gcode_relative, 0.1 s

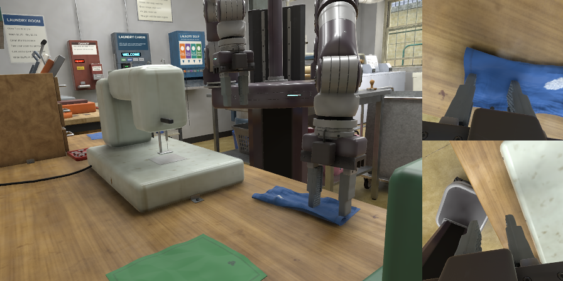R 387 -73 962, 3 2 -100, 60 -80 0, 36. L 618 136 795, 8 -4 -100, -51 -86 0, 45. Camera 1152 81 1029, -94 -28 -21, -27 96 -6

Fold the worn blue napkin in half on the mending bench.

T2 G91 G1 X0.0 Y0.0 Z0.0 A0.0 B0.0 C0.0 S37.9
